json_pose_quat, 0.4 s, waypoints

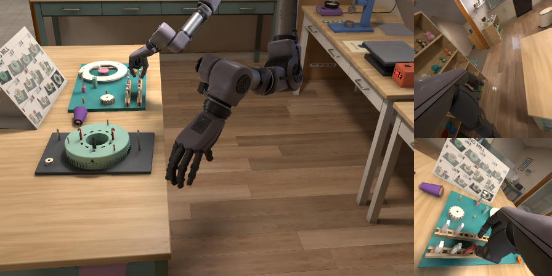R 136 -412 120, 5 -3 -100, 46 -89 5, 7, tips 15 31 124, 22 62 125, 5 44 74, -11 40 66, -27 38 59. L 592 424 327, 0 0 -100, -100 0 0, 96, tips 15 12 123, 26 -105 124, 5 -106 125, -16 -106 122, -40 -102 103. Base. Camera 1149 1031 947, -59 -59 -55, -72 69 3
{"right": {"position": [0.136, -0.412, 0.120], "rotation": [0.020, 0.971, 0.236, 0.019], "gripper": 0.007, "thumb": [0.015, 0.031, 0.124], "index": [0.022, 0.062, 0.125], "middle": [0.005, 0.044, 0.074], "ring": [-0.011, 0.040, 0.066], "little": [-0.027, 0.038, 0.059]}, "left": {"position": [0.592, 0.424, 0.327], "rotation": [0.000, -0.707, 0.707, 0.000], "gripper": 0.096, "thumb": [0.015, 0.012, 0.123], "index": [0.026, -0.105, 0.124], "middle": [0.005, -0.106, 0.125], "ring": [-0.016, -0.106, 0.122], "little": [-0.040, -0.102, 0.103]}, "base": [0.000, 0.000, 0.000]}

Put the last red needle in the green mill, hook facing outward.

{"right": {"position": [0.139, -0.412, 0.073], "rotation": [0.020, 0.971, 0.237, 0.014], "thumb": [0.015, 0.030, 0.124], "middle": [0.005, 0.043, 0.074], "ring": [-0.012, 0.040, 0.066]}}
